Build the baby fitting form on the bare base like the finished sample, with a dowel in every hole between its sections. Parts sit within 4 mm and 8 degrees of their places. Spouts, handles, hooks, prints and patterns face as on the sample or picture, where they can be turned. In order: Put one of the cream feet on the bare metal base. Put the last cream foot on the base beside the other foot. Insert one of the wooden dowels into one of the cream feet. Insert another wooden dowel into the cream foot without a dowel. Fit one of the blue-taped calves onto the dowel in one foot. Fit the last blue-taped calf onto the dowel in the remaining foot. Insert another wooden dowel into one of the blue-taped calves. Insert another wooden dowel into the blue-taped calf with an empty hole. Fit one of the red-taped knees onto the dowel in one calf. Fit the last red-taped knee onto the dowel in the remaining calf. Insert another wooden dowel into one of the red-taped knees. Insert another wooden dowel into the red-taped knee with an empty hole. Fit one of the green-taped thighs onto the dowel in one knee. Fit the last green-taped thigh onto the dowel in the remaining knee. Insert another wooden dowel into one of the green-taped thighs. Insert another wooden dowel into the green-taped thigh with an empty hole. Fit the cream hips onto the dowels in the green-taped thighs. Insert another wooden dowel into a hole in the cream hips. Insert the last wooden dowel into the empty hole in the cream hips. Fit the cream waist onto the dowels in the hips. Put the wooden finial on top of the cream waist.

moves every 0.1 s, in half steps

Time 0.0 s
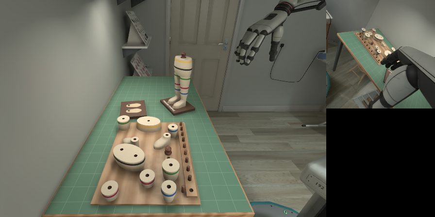C530 R607541443499600500408499460136t521485675i530648677m506649678r482650673l460647646e650470358

R500498498
B499498500
B497491500
B493483500
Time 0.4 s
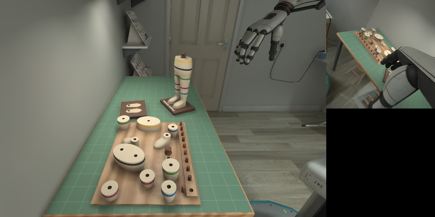C530 R607541445499600500408499460136t521485675i530648677m506649678r482650673l460647646e650470360

R498502502 B490474500
B487466500
B484459500
B481453500
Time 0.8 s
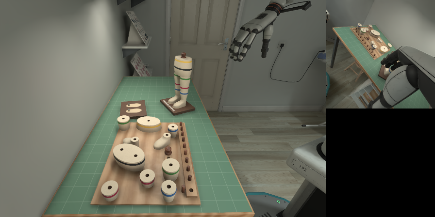C530 R607541462499600500408499460136t521485675i530648677m506649678r482650673l460647646e649470375

B479448499
B478443499
B477439500
B476438500
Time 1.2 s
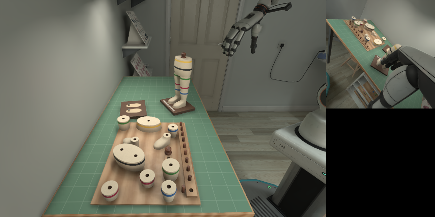C530 R606541489499600500408499460136t521485675i530648677m506649678r482650673l460647646e648470402

B475436500
B475437499
B476437499
B477440500
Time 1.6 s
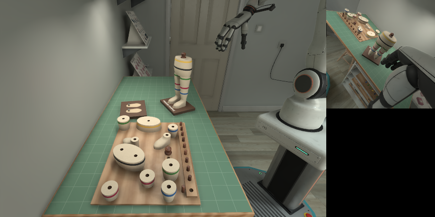C530 R605541520499600500408499461136t521484675i530648677m506649678r482650673l460647646e647470432

B478444500
B480449500
B482454500
B485461500
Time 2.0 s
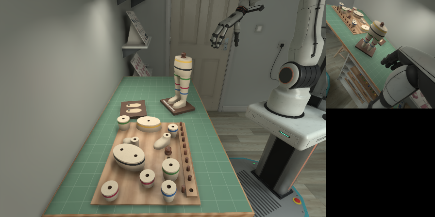C530 R604541543499600499408499461136t521484675i530648677m506649678r482650673l460647646e646470457

B487468500
B490476500
B493483500
B497492499
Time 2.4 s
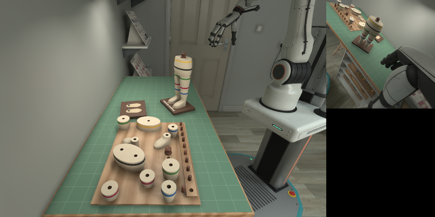C530 R604541554499600499408499461136t521484675i530648677m506649678r482650673l460647646e646470469

hold
hold
hold
hold
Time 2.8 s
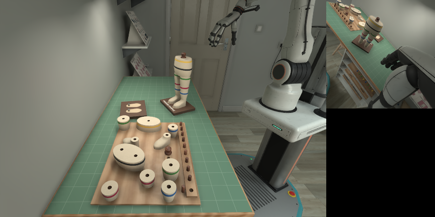C530 R604541554499600500408499461136t521484675i530648677m506649678r482650673l460647646e646470469

hold
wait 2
Ri499500500m500496500
Ri497500500m500472496r500482502l500495503
Ri494500500m501433475r500445491l503462510
